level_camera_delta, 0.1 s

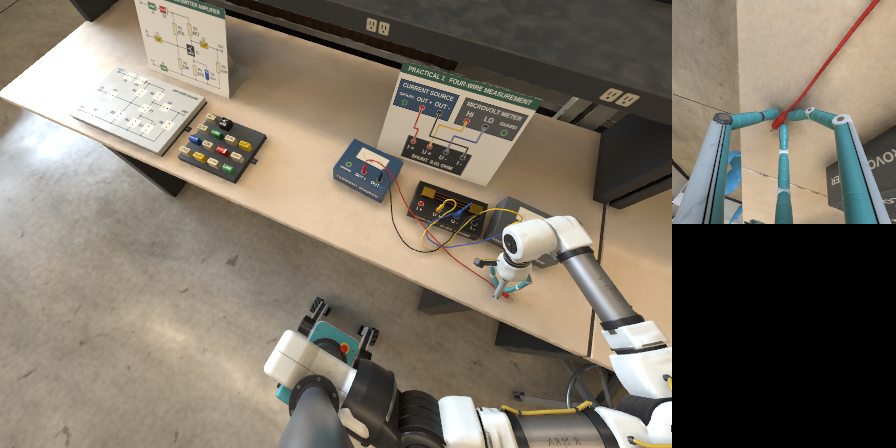R 504 837 107, 27 93 -26, 63 3 78, 16, tips 0 -15 200, 10 7 197, -14 8 200. Base. Camera 849, 0 93 36, 100 1 0

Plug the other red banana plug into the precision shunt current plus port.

R501503498500500500494t500506500i501500503m505498500 B500500500
